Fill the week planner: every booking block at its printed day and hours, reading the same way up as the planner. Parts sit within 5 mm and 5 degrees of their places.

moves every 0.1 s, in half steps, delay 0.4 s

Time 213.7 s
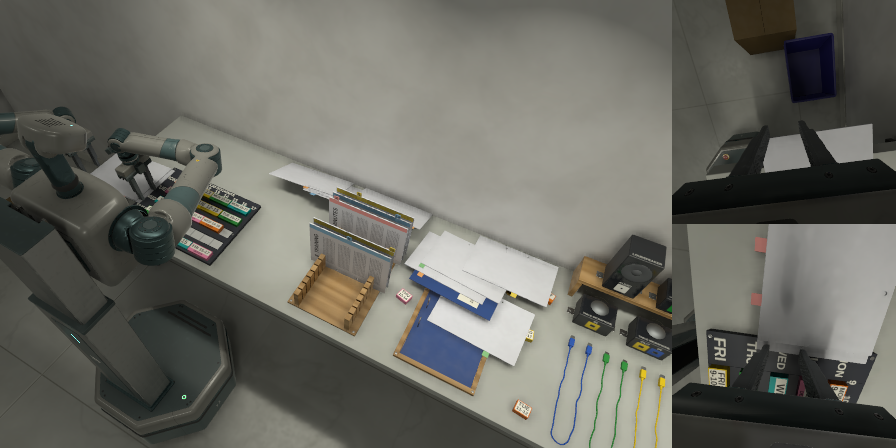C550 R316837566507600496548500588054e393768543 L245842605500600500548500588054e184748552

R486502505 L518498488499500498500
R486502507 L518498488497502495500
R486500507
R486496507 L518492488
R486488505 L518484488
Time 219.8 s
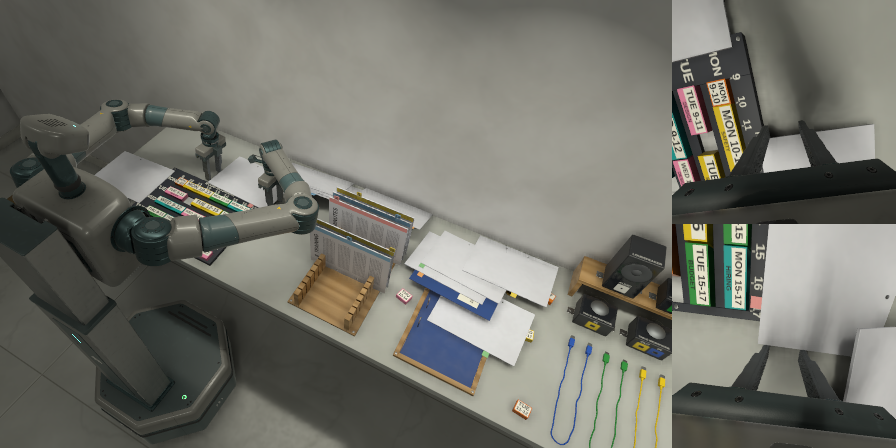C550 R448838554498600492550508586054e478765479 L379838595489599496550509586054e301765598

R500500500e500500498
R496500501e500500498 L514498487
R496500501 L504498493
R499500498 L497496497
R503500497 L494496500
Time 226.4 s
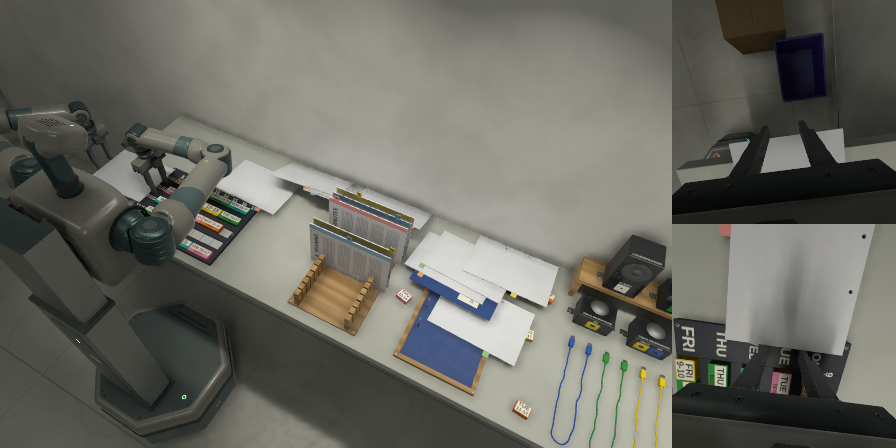C550 R326836577502600500548499588054e402767542 L255840615499600501547499588054e191752562

hold
hold
hold
R493494504 L527496492495502495500
R502494507 L536494495
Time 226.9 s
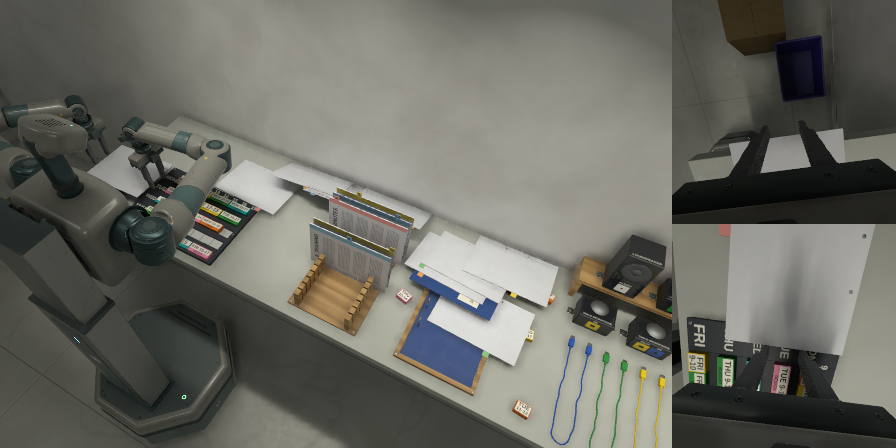C550 R326829577502600500547499588054e402763542 L255834615499600501547499588054e190750561

R521496514504500509500e529500493 L556494500
R541496519e544498489 L573494504
R564496525504502509500 L596494510497502497500
R581498529 L615492517e578518576
R597498533502502509500 L633492522496504499500e595516587
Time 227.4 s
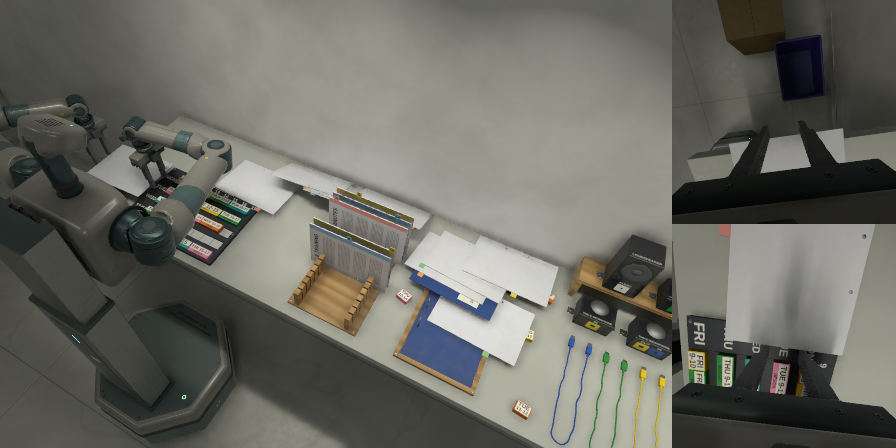C550 R328829577502600500548500588054e405763542 L258833615499600501547500588054e192751563

R608498536501502511500 L642492524
R613498535 L648492526496504499500
R615498536503502511500 L650490526
R615498536503504511500 L650490526497504497500
R616498538 L650490526497504497500
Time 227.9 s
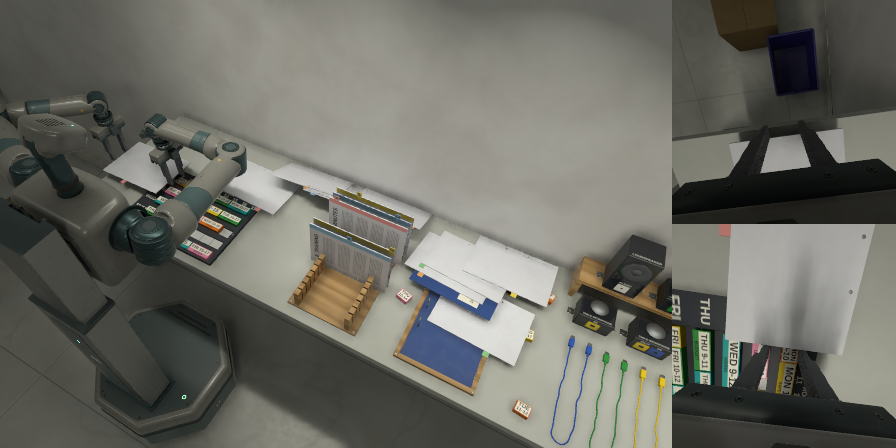C550 R348830583500600499548501588054e420762537 L278833621497600499548502588054e208754579

R616498538501502511500 L650490526
R616498538 L650490526497504497500
R615498536502502509500e545498470 L650490526
R615498536504504509500e540496473 L652490527497504497500
R614498538504504509500 L650490526
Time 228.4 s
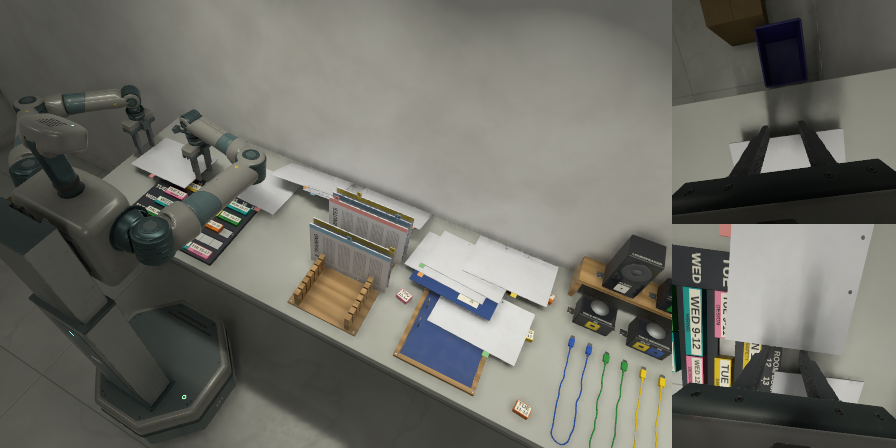C550 R376830591496600498549504587054e436762529 L306832630494600498549505587054e234758594

R612498537504502509500 L646492525499502498500
R601504534502502509500 L633498520499502498500
R581512529 L616506515499502498500
R550524521 L585520507
R523534514505502505500 L558532500
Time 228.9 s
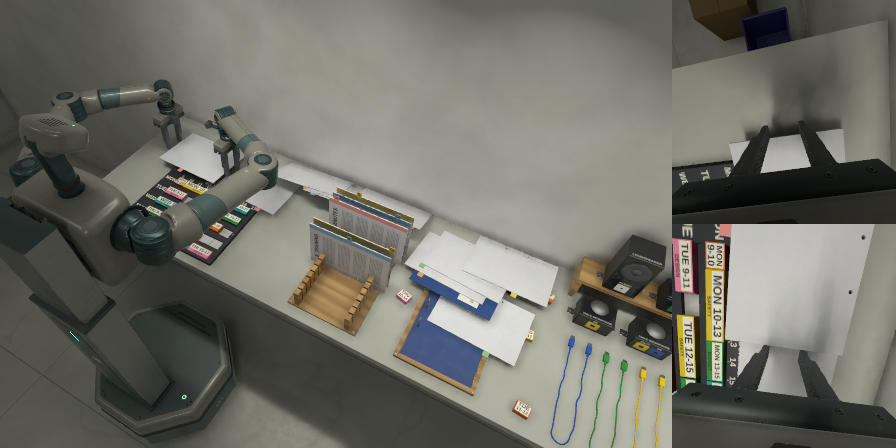C550 R403831598493600497550506586054e445761523 L334832638491600496550507586054e263759602

R502532509 L535534492
R490524506 L523526489
R489510503 L515512489
R489502501 L510502492
R494498499 L505496495
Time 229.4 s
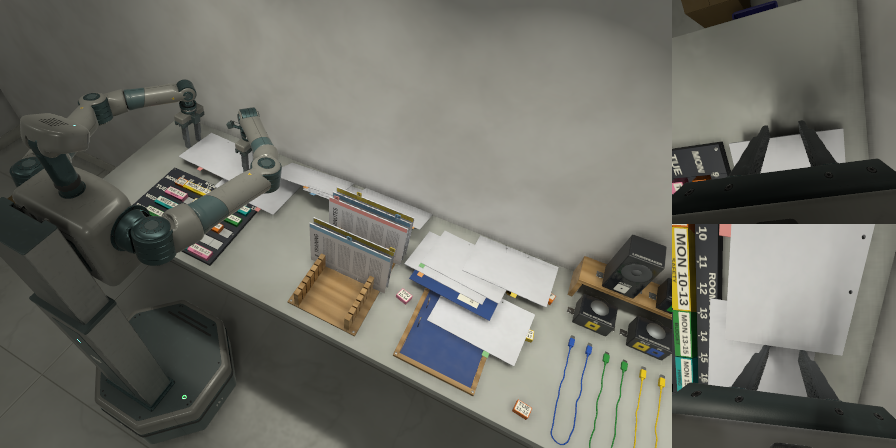C550 R417837602491600496551507586054e446764522 L348837642490599496550508586054e281761602

R499498496 L500494498
R503498495 L496496501
R506494493 L493494502
R506488493 L494486500
R503476495 L496472499
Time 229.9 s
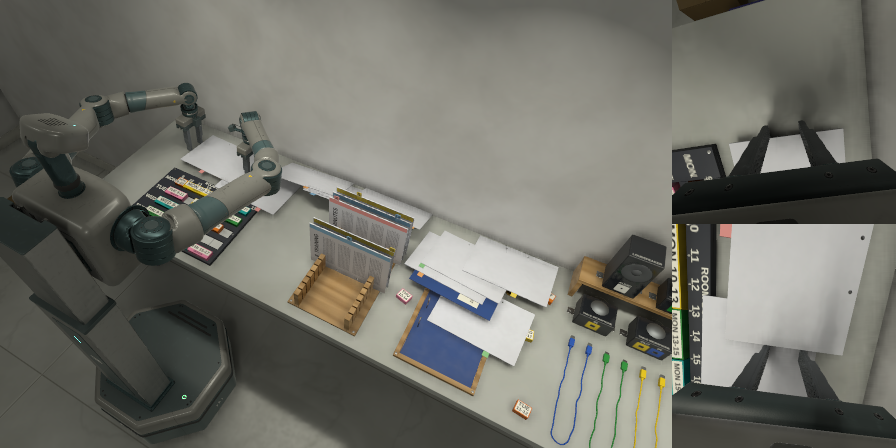C550 R417839601491600497551507586054e446766521 L348839642491600496551508586054e281762602

R501454496e503474503 L501448496
R503432495e504460507 L508424492
R516410487498500500500 L528404480
R531396477 L548394465498500500500
R553398462498500500500 L576400447
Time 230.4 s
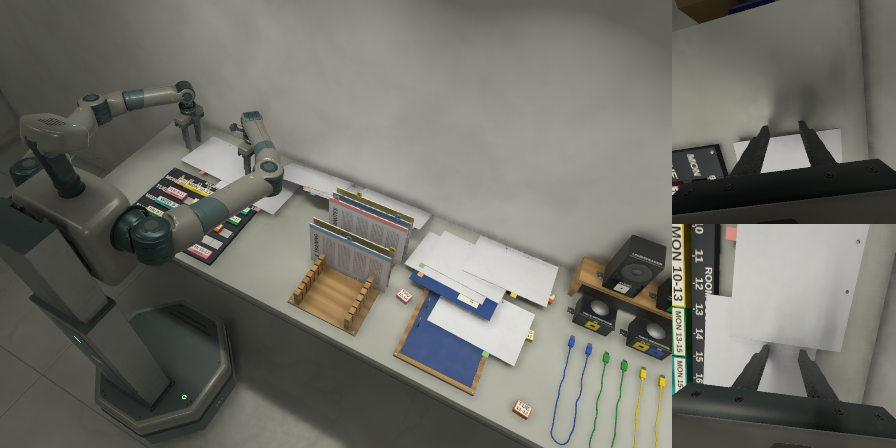C550 R418836601489599498551507586054e448764520 L347835643492600496551507586054e279760602

R571406448496500499500 L591412437496500501500
R586418439 L601424429
R591424437496500499500 L603426427
R594428433496500499500e549460446 L601426427498500500500
R594432433 L601426427496500499500
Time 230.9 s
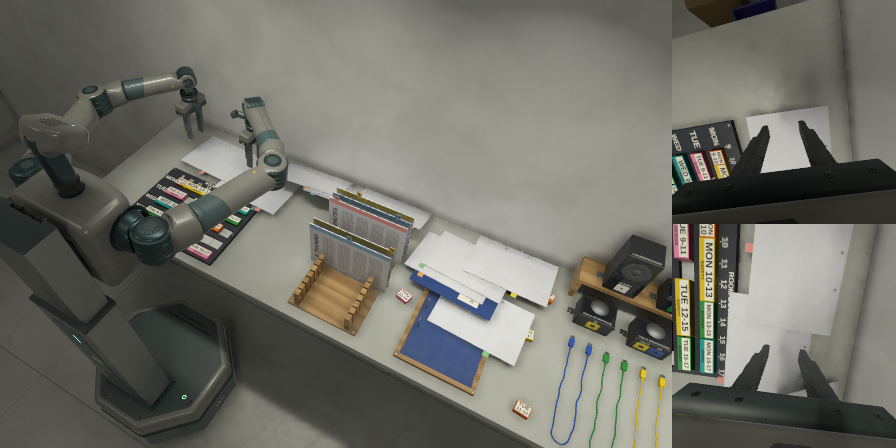C550 R426816596490599497551508586054e455753515 L358815636493600495551508586054e286751603

R596434432496500499500 L601426429
R596436432496500499500 L603428429496500499500
R596436432497500497500 L603428429e604452457
R596436432497500497500e529464450 L601428429e604438450
R594438431495500497500e525452451 L599426428499502498500e601436443
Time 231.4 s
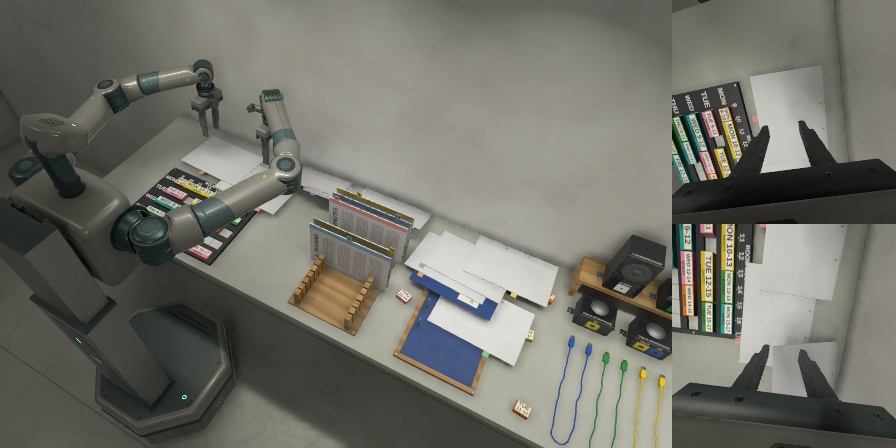C550 R446801583491599495551509585054e467745502 L381800621493599492551510586054e305743599

R594436431e523444452 L597428430497500497500
R594436433e520448456 L588434438
R591438437497500497500e513444456 L574446445
R581446442e510452470 L554458460
R566454451497500497500e504456476 L534472472
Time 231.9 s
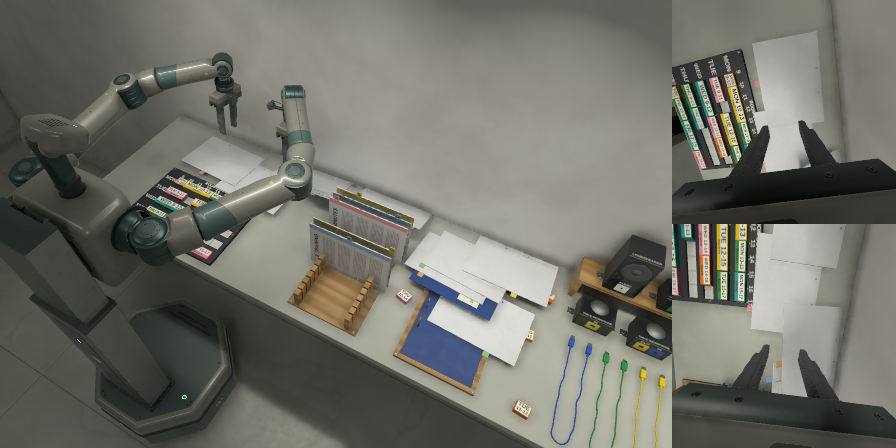C550 R467788568492599492551511585054e475736490 L403784606493599490551512585054e327730589

R546466464e502468486 L516484486
R531476477e498472491
R514486487e498486500
L496498499
hold
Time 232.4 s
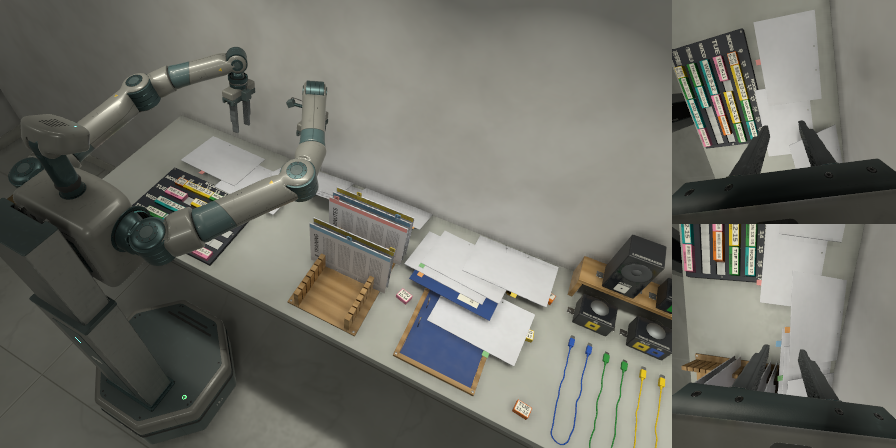C550 R484778557493599490551512585054e477726480 L416776598494599490551512585054e340725579

R499496498
hold
hold
hold
hold
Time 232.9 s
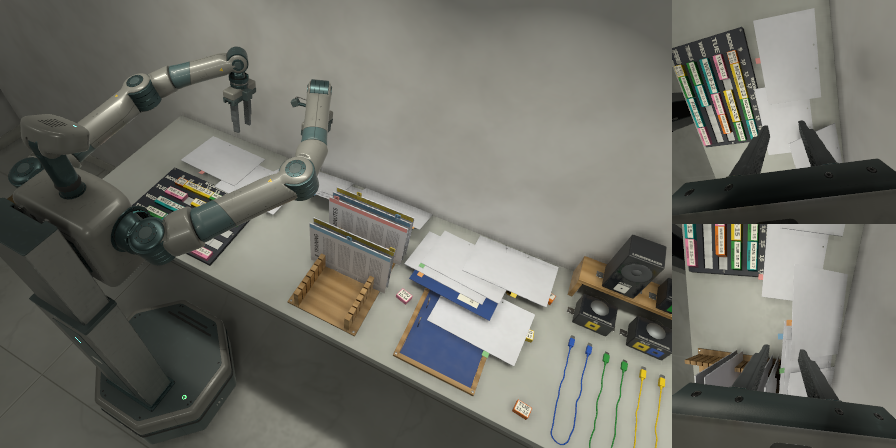C550 R487776556493599490551512585054e478724479 L416776598494599490551512585054e340725579

R494498500 L492500498
R492496500 L490500499
hold
L494498499498500500500
R496498499
L497498497
hold
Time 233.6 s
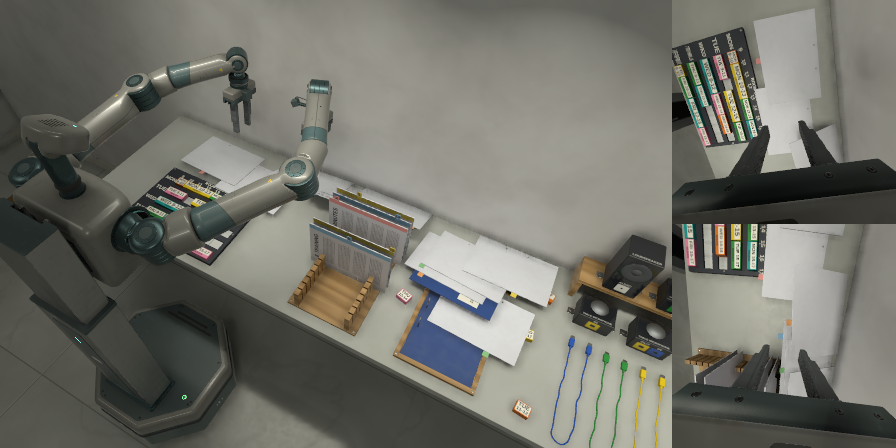C550 R486776556493599490551512585054e478724479 L415776598494599490551512585054e339725580

hold
B500497500
B500493500
B500488500
B500483500
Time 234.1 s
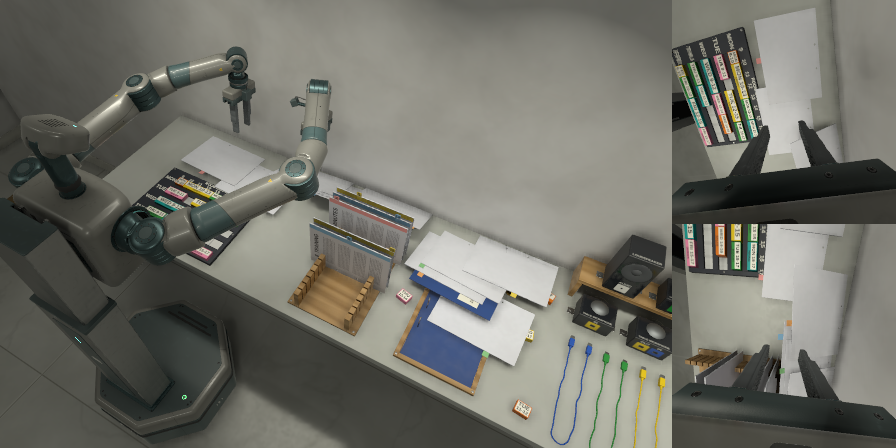C550 R486776556493599490551512585054e478724479 L415776598494599489551513585054e339725580

B501478500
B501473500
B500469499
B500465500
B501461500
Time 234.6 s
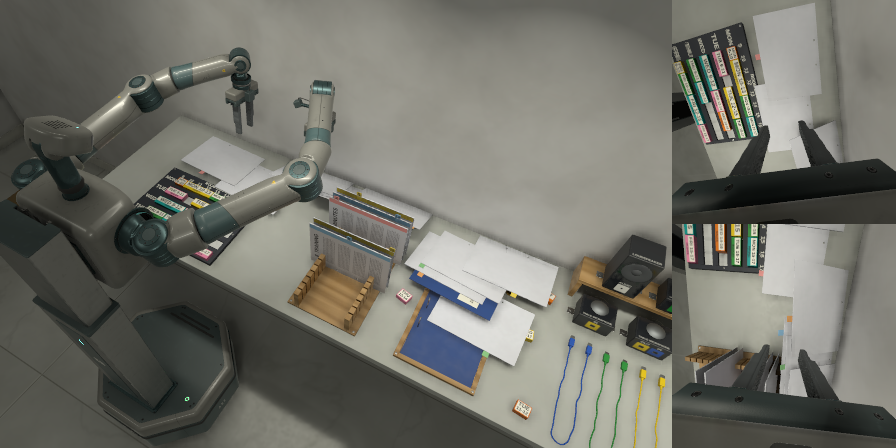C550 R490776554494599490551512585054e482724477 L419776596494599489551513585054e343725577

B501457500
B501453500
R498498500 B501450500
B501447499
B501443499
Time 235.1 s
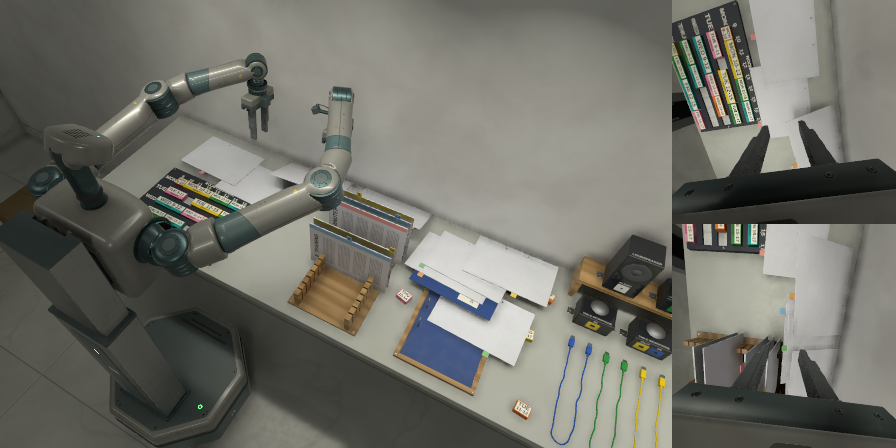C550 R508776544494599490551512585054e502724466 L437776587494599489551513585054e364725567

B501440500
B501438500
B501436500
B501434500
B501432500
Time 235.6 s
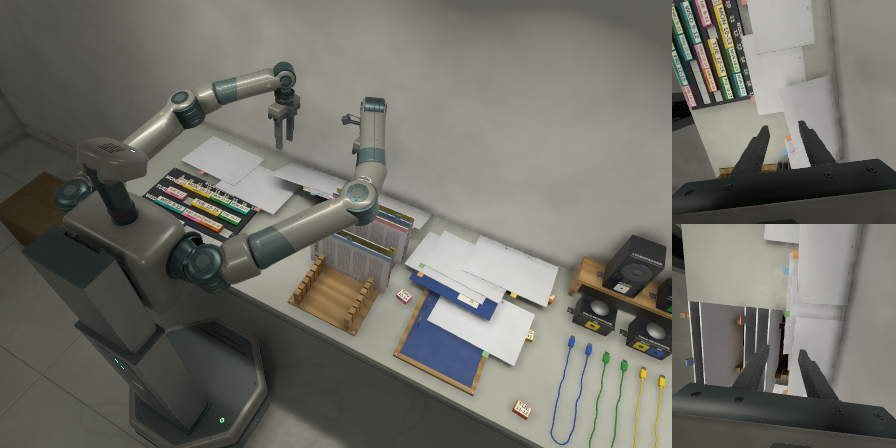C550 R531776532494599490552512585054e523724455 L460776575494599489551513585054e385725556

B501431499
B502430499
B502429500
B501429500
B501429500
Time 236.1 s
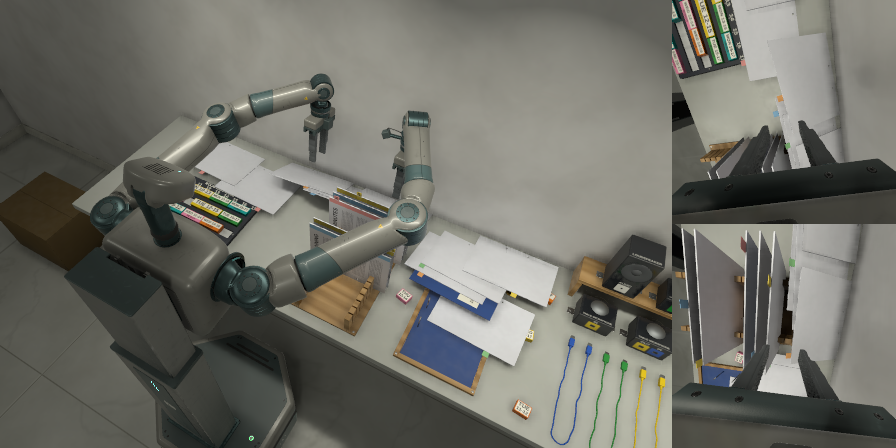C550 R566776514493599490552512585054e561724435 L495776556494599489551513585054e423725536

B501429500
B501430500
B501431499
B501432499
B501433500
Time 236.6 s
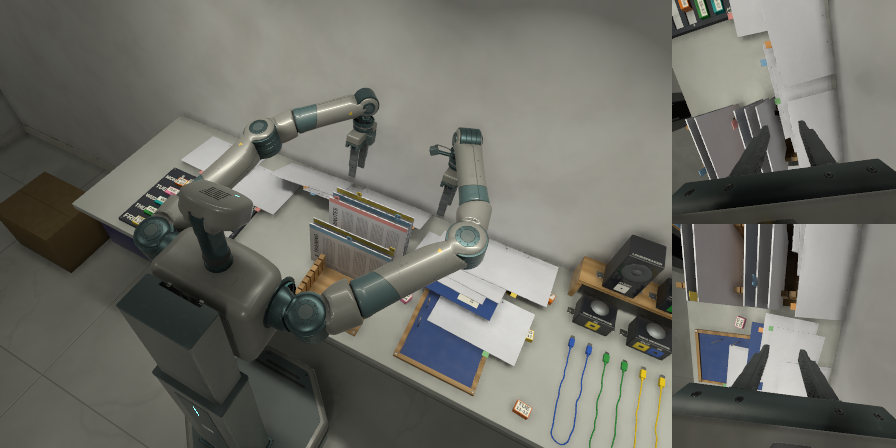C550 R601776495493599490552512585054e596724417 L530776538494599489551513585054e457725518

B501436500
B502438500
B502440500
B501443500
B500446500
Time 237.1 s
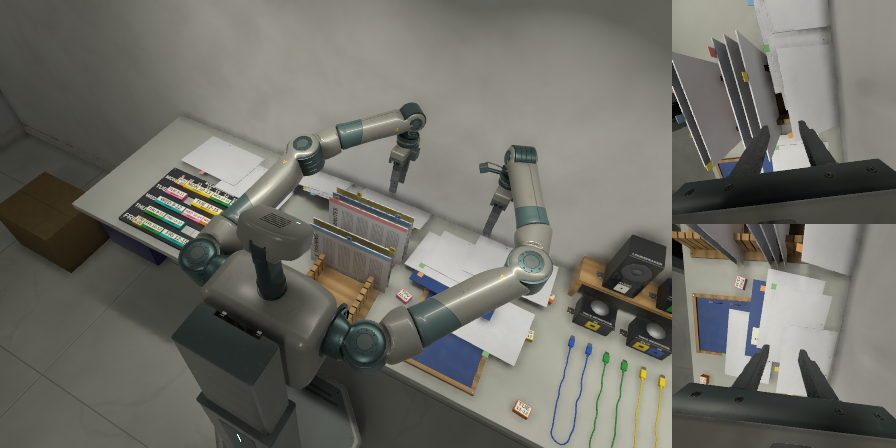C550 R635776478493599490552512585054e628724399 L564776520494599489551513585054e490725500

B501450500
B501453500
B501457499
B501461500
B501465500
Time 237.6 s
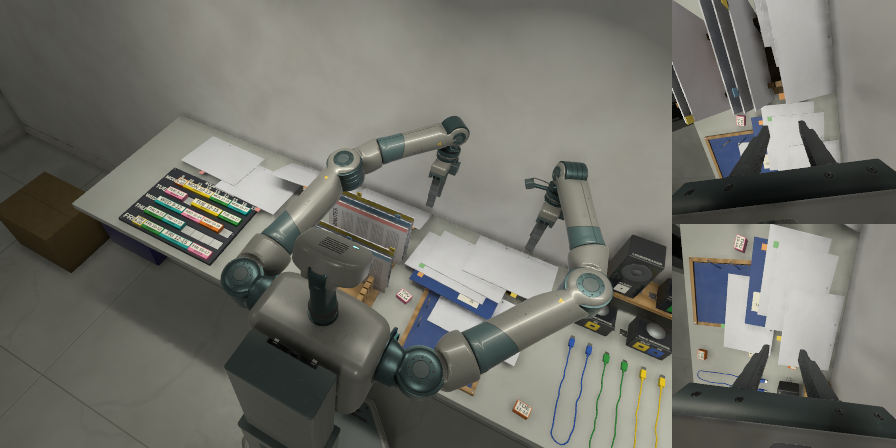C550 R660776464493599490552512585054e651724388 L589776507494599489551513585054e513725489

B500469500
B500473500
B500478500
B500483500
B500488500
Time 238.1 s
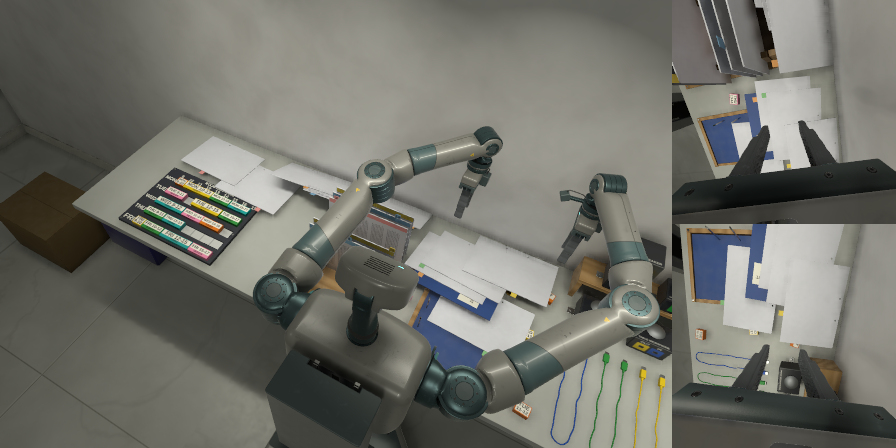C550 R681776454493599490552512585054e671724377 L610776496494599489551513585054e533725478

B500492500
hold
hold
hold
hold
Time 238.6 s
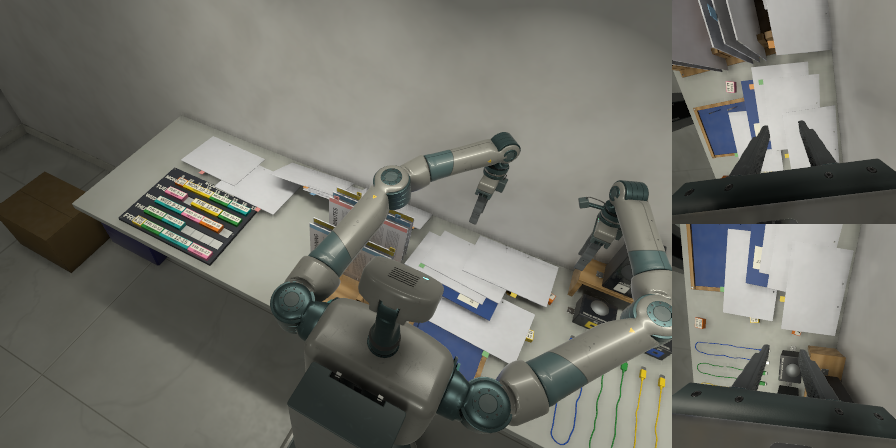C550 R691776448493599490552512585054e682724371 L620776491494599489551513585054e544725472

hold
hold
R496506499 L496506499
R496516499 L496518499
R498538500 L496542499
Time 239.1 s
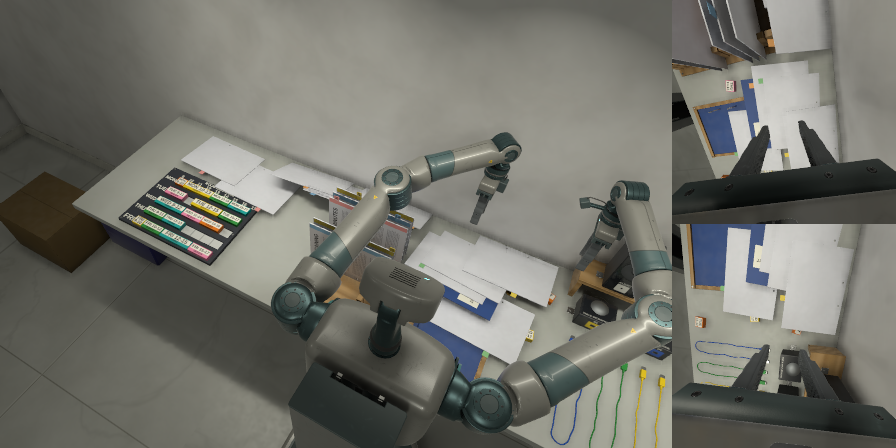C550 R691776448493599490552512585054e682724371 L620776491494599489551513585054e544725472

R500560500 L498564500
R502586500 L500588498
R503604503500498500500 L500608498
R503616503e505554505 L502620499
R503620503 L502624500500498500500
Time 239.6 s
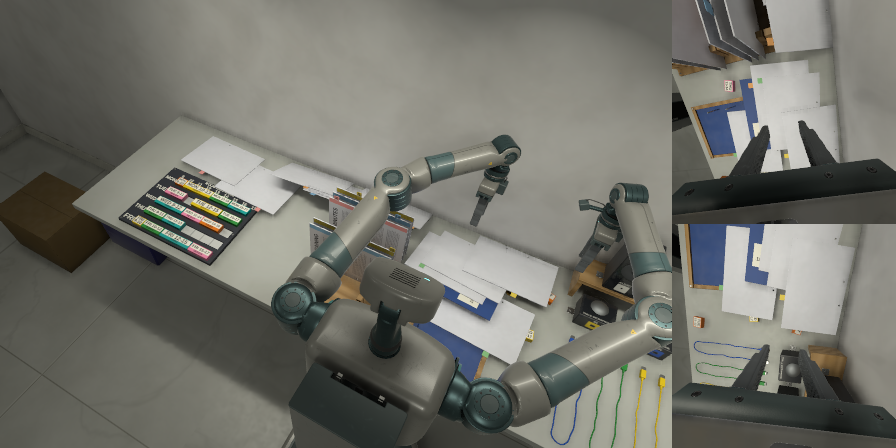C550 R691779448494599490552512585054e682725371 L620779491494599489551513585054e544727473

R502616500 L500620500
R502606500 L500610498
R502588500 L500592498
R500570500500500500500 L500574498
R500554500 L498558500
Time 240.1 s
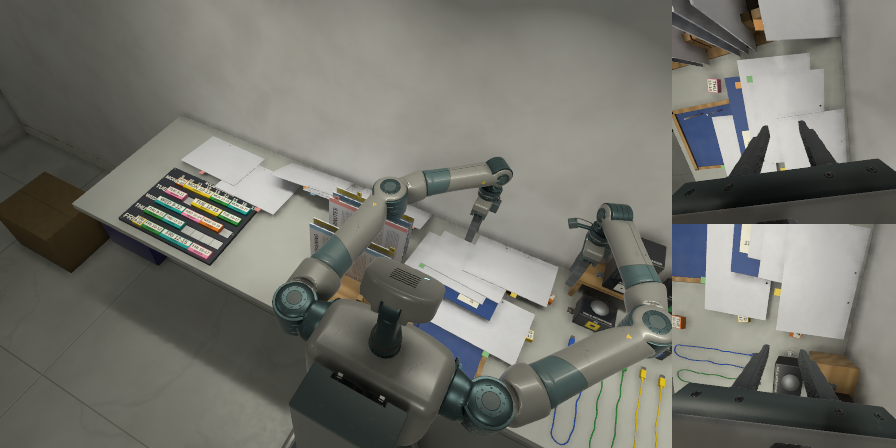C550 R692804449493599490551512585054e684738371 L621805491493599489551513585054e543743475

R498546500e496522517 L499548498
R498536500 L496538499
R498528500 L499530498
R498516500 L496518499
hold
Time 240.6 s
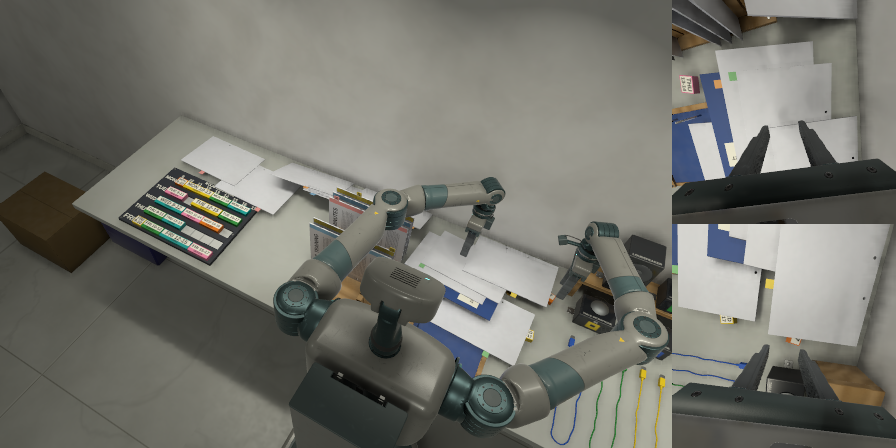C550 R693821449493599490551513585054e684746372 L622823491493599489551513585054e544752475

hold
hold
R496506499 L499506498
R497516497500498498500 L499516496502500499500
R497532497 L500532494
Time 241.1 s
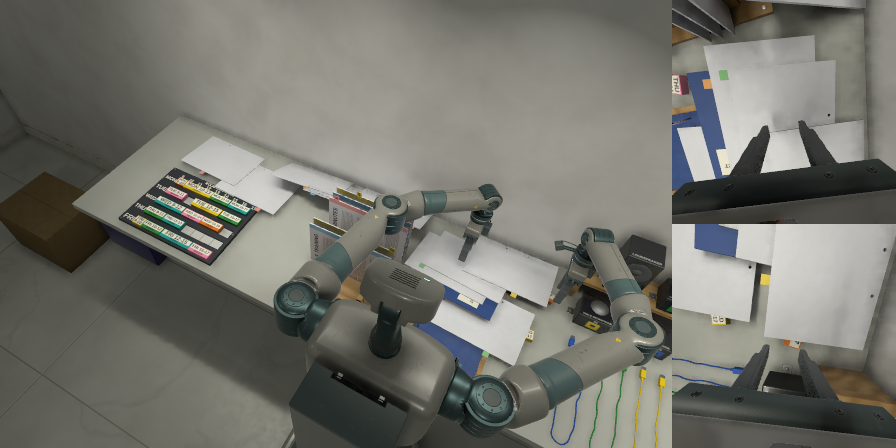C550 R693826449493599490551512585054e684748372 L622828491493599489551513585054e544755474

R497540497 L500544494
R495540497 L497542495
R495532497 L497532497
R491518502 L496518499
R488506505
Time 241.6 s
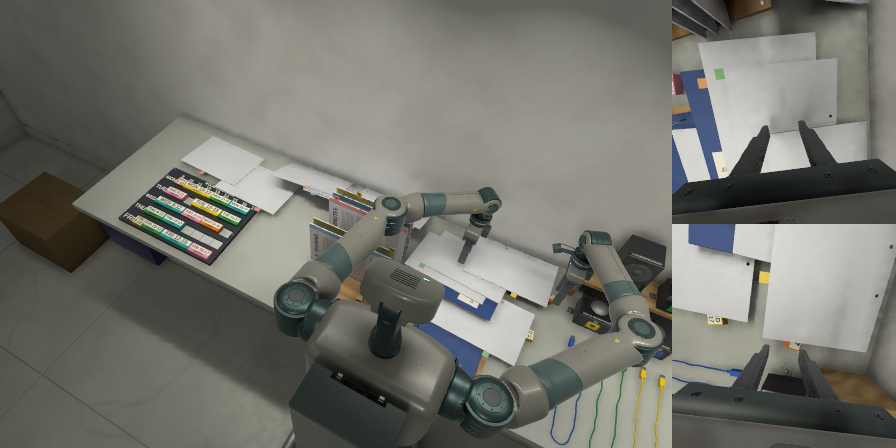C550 R693830449494599490550512586054e684749372 L622832490494599490551512585054e544756474

R483500508 L501504496
R483498508 L503504495
R484498506500500502500 L508504492
R481498510501500504500 L511504490499500496500
L511504488
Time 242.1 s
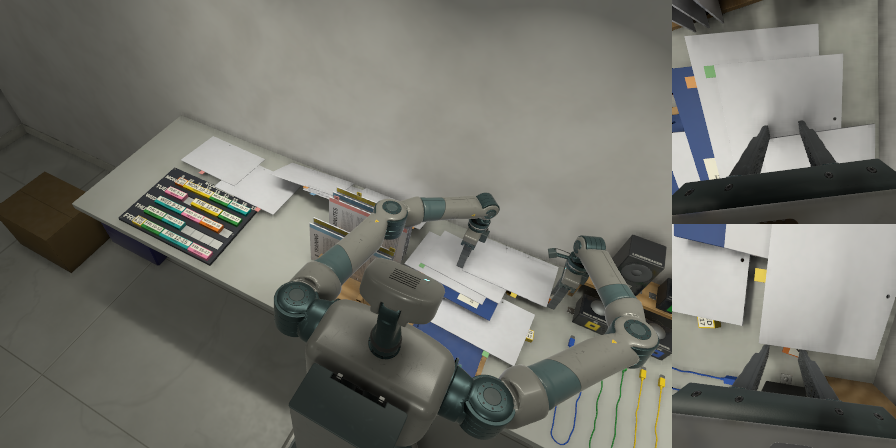C550 R692836449494599490550512586054e684753372 L622837490494599490551512585054e544760473

R481496510
R481492510 L511498488
R481486510 L511492488
R481472510 L511478488
R482458508e498482510 L512462486
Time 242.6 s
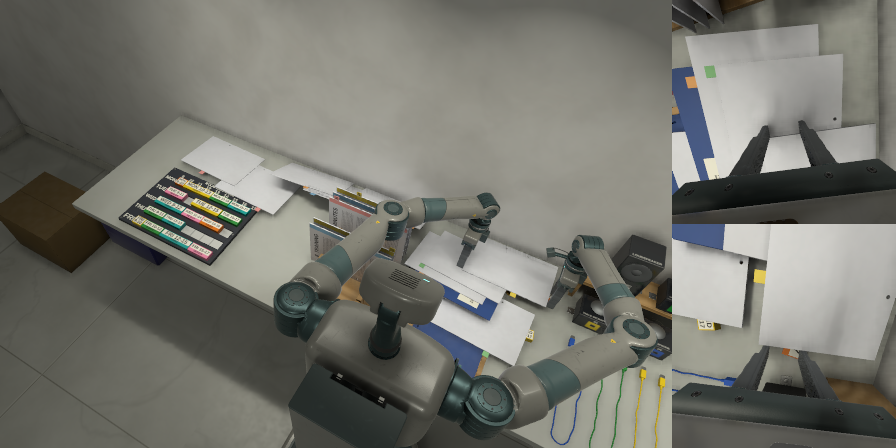C550 R691836449495599489551512585054e683753373 L622837490493599490551512585054e545760473

R482440508e498472508 L512442486
R482426508e498464508 L512426486
R482412508 L512408486
R482402508 L512400486
R482400508 L512398486
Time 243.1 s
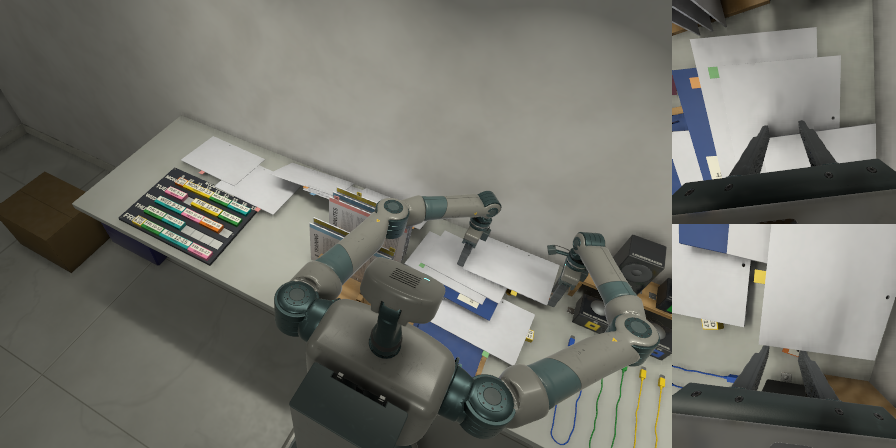C550 R691831449495599489551512585054e684750373 L622833490493599490551512585054e545757473

R481404510 L512404486
R481418510 L511416488
R481432510503498505500 L512430486
R482450508 L512450486
R482466508 L512464486
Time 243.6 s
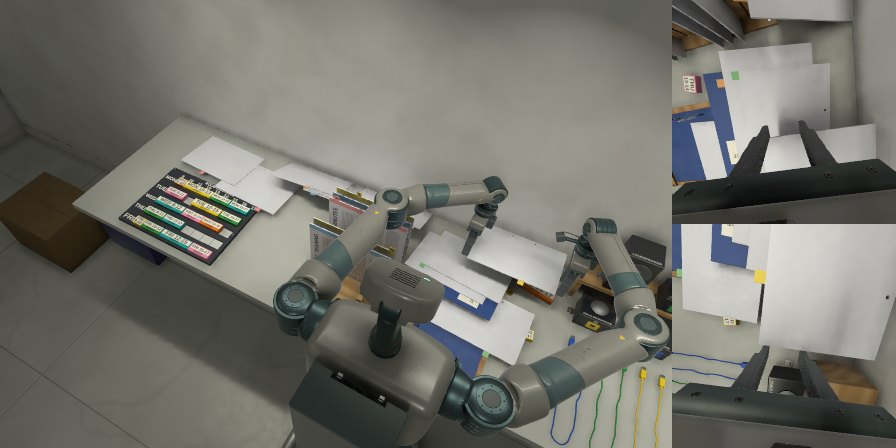C550 R691814449495599489551512585054e684743372 L622816490493599490551512585054e544749474

R480478507 L510478486
hold
hold
R481494510
hold
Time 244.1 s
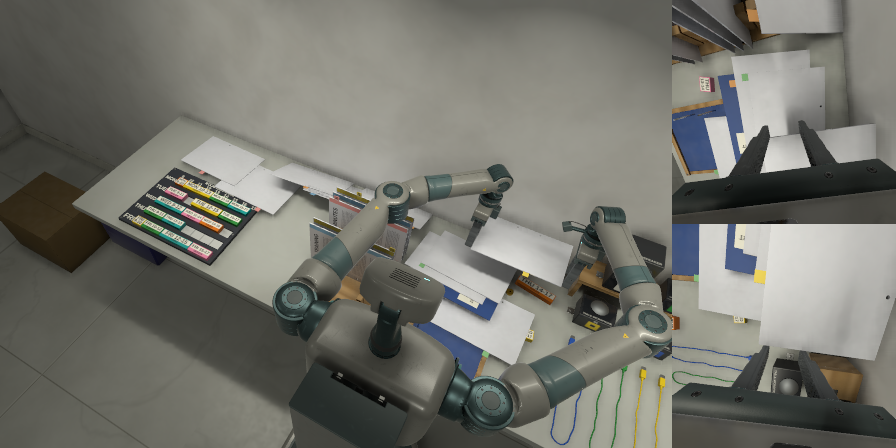C550 R691803449495599489551512585054e684737372 L623805490493599490551512585054e545741474

hold
R476494512 L506494491
R467494516 L497492495
R450496524e490498522 L481492501499498496500
R434496531504498507500 L465492509
R415496542 L446490519
R401498549504498509500 L429490527497498497500
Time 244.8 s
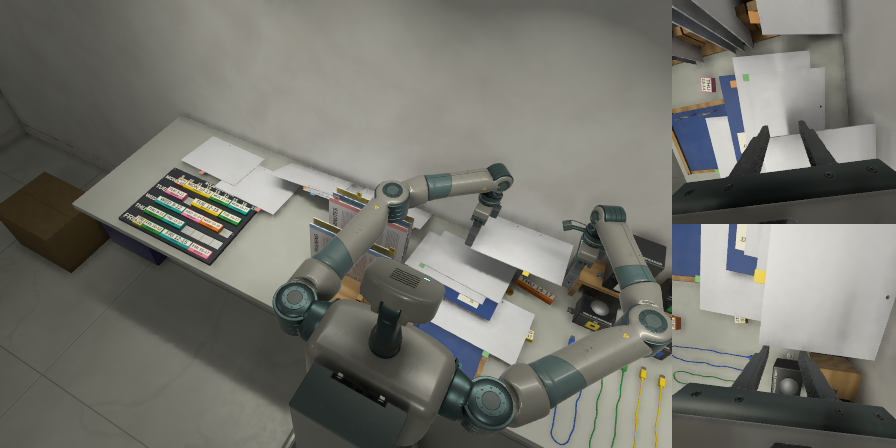C550 R691802450495599489551512585054e683737372 L622805491493599490551512585054e544741475

R389502556504498509500 L417490534
R384508557504498509500e473512557 L415496534498498500500
R398528550e475516547 L429520527
R418554539504498507500 L448548516
R446584525 L476580504
